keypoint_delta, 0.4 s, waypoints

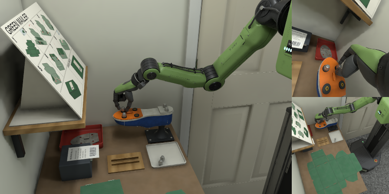R -98 556 962, -6 100 2, -94 -6 35, 11, tips 16 29 124, 16 65 126, 6 45 64, -10 42 58. Base. Camera 1494, 0 46 89, 100 0 0

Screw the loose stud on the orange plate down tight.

R502495484513499486506503492t501499500m500499502r500500501 B500500500
